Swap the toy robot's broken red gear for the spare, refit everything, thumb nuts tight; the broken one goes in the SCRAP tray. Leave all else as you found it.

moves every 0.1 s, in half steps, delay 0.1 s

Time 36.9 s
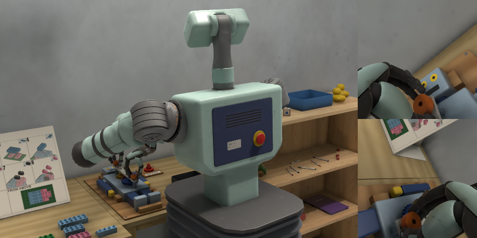C515 R457663648501600500404501528020t514524604i520556605m505556604e538603688 L436663684500600500552500415033t512483604i520439606m505438605e421620592

R504498500500398500500 L501496498501604498500
R503496499500406500500 L500496500501596498500
R500496500498410499500 L498494499501592498500
R499496502497410501500e493542486 L501494498501594498500
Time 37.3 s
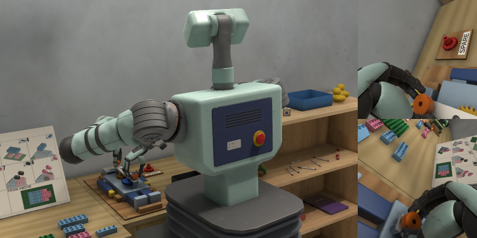C515 R458663648501600501411502455020t514524604i521556605m505556604e539596690 L436663683499600499479499402033t512484604i520439606m506438605e418615590

R500496500497406501500 L503496499501596498500
R503496499497400501500 L502496501500602500500
R503496497497404501500t500512496i499493498m500495498 L503496499500598500500t500496500i500505500m500504500
R503496497497434501500t500503500i500498500m500499500 L504496500500568500500t500490500i500506500m500509500
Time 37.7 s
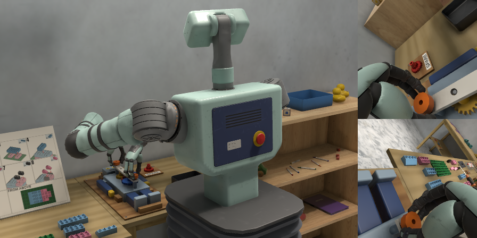C515 R457663648500600500462500407020t514524604i521556605m505556604e532606682 L435663684500600500418500442033t512484604i520439606m506438605e425613603

R503496497500466500500t500499500i500501500m500501500 L505496498500536500500t500489500i500506500m500510500
R503496497502490501500t500499500i500502500m500502500 L504496495499510502500t500498500i500506500m500505500
R503496497502508501500t500499500i500502500m500502500 L503496497499492502500t501498499i500503499m500501499
R503498499500524500500t500498500i500503500m500503500 L503496497499474502500t501489497i499505498m500504498
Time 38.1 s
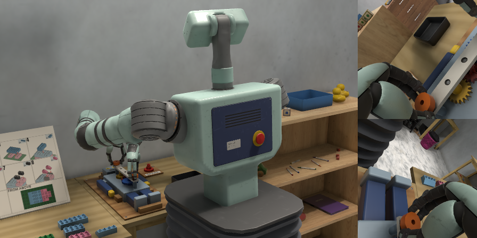C515 R457663648500600500483500401024t514521604i521558605m505557605e530606680 L436663684500600500407500462023t512480605i521444606m506445606e427612606

R503498499500544500500t500497500i500503500m500503500 L503496497500454500500t502481494i498508497m499507496
R503498499500574500500m500502500 L501496498500424500500t502484495i499506498m499506497
R504498500500594500500t500497500e545466543 L501496498500402500500t503485496
R504496500500596500500t499498500 L503496497502402501500t503484496i499508498m500507498
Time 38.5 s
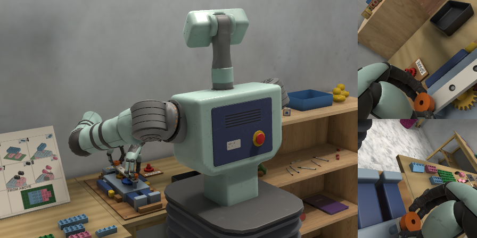C515 R457663648501600501443501418029t514519604i521561605m505560605e538603688 L435663684500600499433499425021t512478604i520444605m505445605e419614594

R504496500500590500500t499499500m500501500e511448520 L505496498502408501500t503482495i498509498m500509497
R504498495497588501500i499501500e511494509 L504496500500408500500t503480493i498510497m500510496
R503496497499590502500t499500500e510534498 L504496500500406500500t503480494
R500494500501596503500 L504496500502400501500e520524515
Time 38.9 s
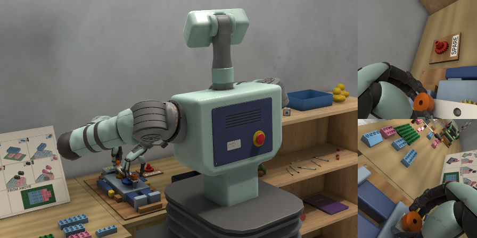C515 R458663648501600500404501473031t513517604i520561605m505561605e541599690 L436663683500600499499499400020t512477604i520445605m505445605e417614590

R499496502501604503500 L503496499502394501500
R500496500499608502500 L502496501499390502500
R500496500502608501500e446520453 L502496501499390502500
R502498501503588499500t500506500i500494500m500495501e445498457 L503494499499408502500t502490498i499505499m500505499
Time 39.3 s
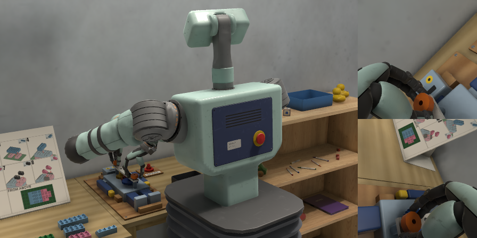C515 R457663648500600498412501548032t513517604i520562605m505561605e533606683 L436663683501600500571499429020t511477604i520445605m505445605e426620599

R500496500503556499500t500510500i500489500m500490501 L503494499498444504500t500499500i500499500m500500501
R501496498503526499500t500505499i500497499m500498499 L502496501498474504500t500501500m500499500
R503496497502504501500t501512497i499495499m500496498 L503496499499496502500t500501500i500498500m500498500
R504498500500486500500t502519494i499493497m500493496 L503496499499514502500t501501499i500498500m500498499
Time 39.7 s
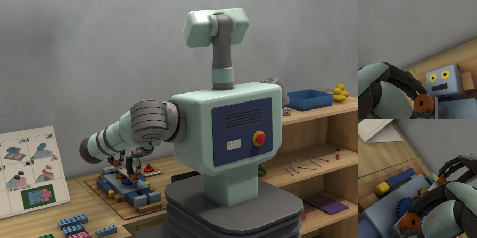C515 R457663648500600500435500576023t512522605i520557605m505557606e528606679 L436663684500600500591500460024t510480605i520444605m505443606e431622603

R503496499500472500500t502519494i499490497m500491497 L503496499499530502500t501502500i500497500m500497500
R503496499500448500500i499489497m500491497 L503496499500554500500t501504500i500496500m500496500
R503496499500418500500t501518494 L501498498500584500500t501503500i500496500
R502496501500400500500m500491497e547478542 L501498498500602500500t501502500
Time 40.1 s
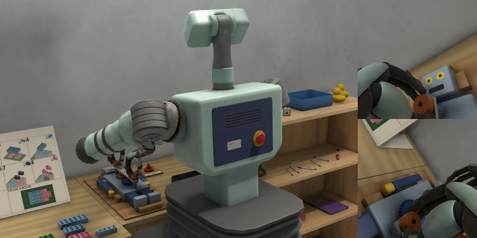C515 R457663648500600500415500552020t513524604i520556605m505557605e535605685 L436663684500600500574500433030t511482605i520440605m505440605e424620596

R503498499500394500500 L503496497499610497500
R503498499500396500500 L502496496499606497500t501500500
R504496500498404499500 L498496499503598499500
R502496501498410499500 L500494500503594499500
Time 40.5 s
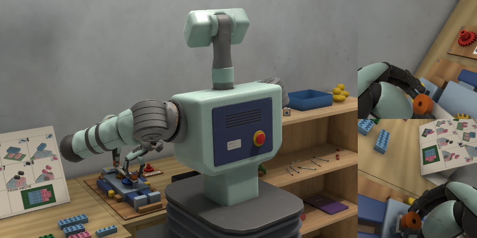C515 R458663648501600501403501477019t513524604i520556605m505557605e540596690 L436663683500600499504499400032t512483604i520438605m505438605e417614589

R499496502499410502500e495530491 L500494500500594500500
R502496501499408502500 L502496501500594500500
R504496500497402501500 L504496502501600498500
R503496499498398499500t501516495i498492498m500492497 L504496500501604498500t500498500i500502500m500502500
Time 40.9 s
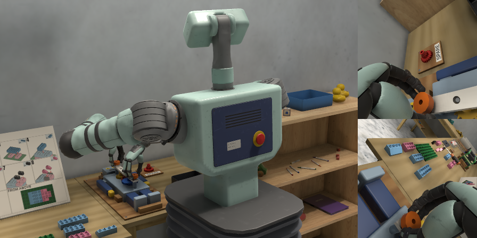C515 R457663648500600501439501420019t514524604i520556605m505556605e536604686 L435663683499600499437499422032t512483604i520438605m505438605e420613597

R502496496498422499500t500507498i499496499m500497499 L505496498501582498500t500493500i500507500m500508500
R502496496500456500500t500499500i500501500m500501500 L505494498500548500500t500496500i500504500m500504500
R503496497500482500500 Lt501493499i499503500m500503499
R503496497500500500500t499499500i500502500m500502500 L503496497499498502500t501486496i499506498m500505497
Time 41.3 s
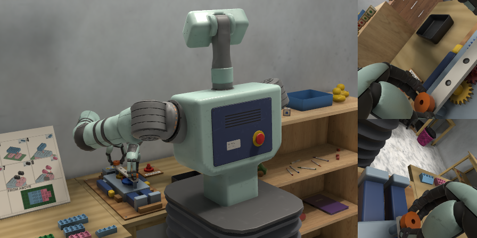C515 R457663648500600500484500401022t514522604i520557605m505557605e529606680 L436663684501600500407501463024t513480605i520443605m505443605e427611607

R503496497502518501500t499499500i500502500m500502500 L503496497499480502500t502479493i499509497m500508496
R503498499502534501500t499497500i500504500m500504500 L503496497500466500500t502481494
R503498499500562500500i500503500m500503500 L503496499500438500500t503481494i499509497m500508497
R504498500500590500500 L503496499499408502500t503486497i499507499m499506499
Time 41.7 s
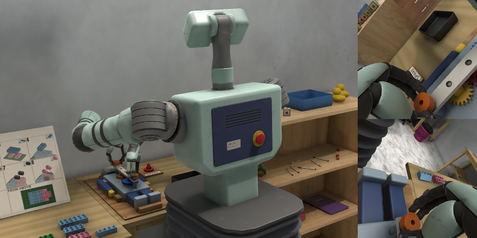C515 R457663648500600500465501406028t514520604i520560605m505560605e534605684 L435663684500600500416500445020t511477604i521444605m506445604e422613599

R504496500500598500500t500498500 L503494497499400502500t503486496
R504496500499592502500 L503496497502404501500t504484495i498508498
R505498498499588502500t499499500e510466513 L504498500503406499500t504482494i498510497m500507497
R503498497500590500500e508512501 L504496500501406498500
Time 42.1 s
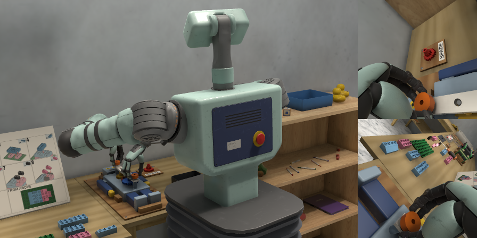C515 R458663648501600501413501451031t513518604i520561605m505561605e540596690 L435663683499600499475499403019t511477604i520444605m505445605e416611590

R501496498500594500500 L504496500500404500500t505480494i498511497m500508497
R502494501499600502500t500499500 L504496500499398502500
R501494503501606503500 L504496502499392502500
R501496503502608501500 L504496502499390502500
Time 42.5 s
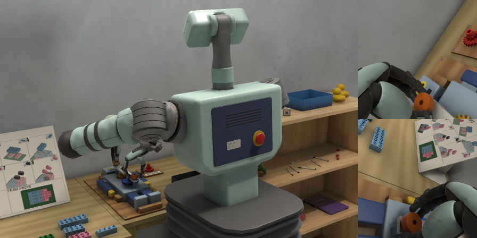C515 R458663648501600499402501521031t513517604i520561605m505561605e537604687 L436663683501600499547499412019t511476604i520444605m505446604e420614595

R500498500502600501500t500503500i500497500m500497500e443510451 L504496502501398503500t504485496i499507498m500506498
R502498501502570501500t500509500i500491500m500491500 L504496502498428504500t501495499i500502500m500501500
R502496501503538499500t500503500i500499500m500499500 L502496501498460504500t501500500i500499500m500499500
R503496499503516499500t501509498i499496499m500496499 Lt501501500i500498500m500498500
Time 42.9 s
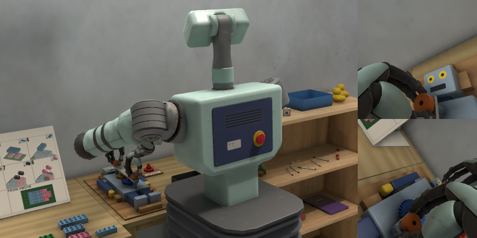C515 R457663648500600499433500574023t513521605i520557605m505557605e528605679 L436663683501600501590500457020t509478604i520444605m505445605e429618604

Rt501516495i499494498m500494497 L503496499497496501500t501501500i500497500m500498500
Rt502520494i499491498m500491497 L503496499t501502500i500497500m500497500
Rt501512497i499495499m500494498 Lt502505500i500496500m500495500
Rt501512497i499495499m500494498 Lt502504500
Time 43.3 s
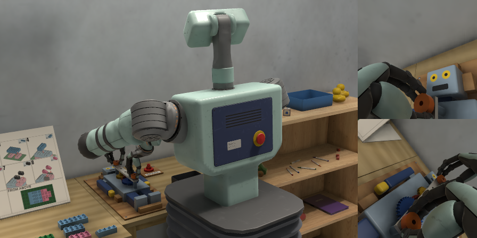C515 R457663648500600500436500577019t513524604i520555605m505556605e528606679 L436663684500600500592500461026t510480604i520441605m505442605e429618604

Lt502503500m501497500
R502496501500492500500 L503496499500508500500
R502498501500472500500 L503496499500528500500t501500500
R502498501500448500500t501515496i499494499m500493498 L501498498500552500500e468486469
